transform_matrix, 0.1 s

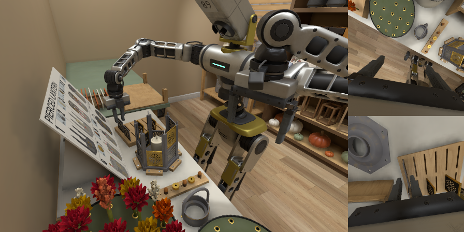R 494 -237 90, 1 0 -100, -99 -12 -1, 22. L 306 352 311, 0 1 -100, 22 -98 -1, 110. Base. Camera 654 588 546, -43 -76 -48, -87 49 0
right matrix: 0.122 -0.993 0.006 0.494 -0.993 -0.122 0.003 -0.237 -0.002 -0.006 -1.000 0.090; gripper: 0.022
left matrix: 0.976 0.216 0.000 0.306 0.216 -0.976 0.006 0.352 0.002 -0.006 -1.000 0.311; gripper: 0.110
base: 0.000 0.000 0.000

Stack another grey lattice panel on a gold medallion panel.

right matrix: 0.122 -0.992 0.006 0.494 -0.993 -0.122 0.003 -0.237 -0.002 -0.006 -1.000 0.088; gripper: 0.000
left matrix: 0.976 0.217 0.001 0.306 0.217 -0.976 0.006 0.352 0.002 -0.006 -1.000 0.311
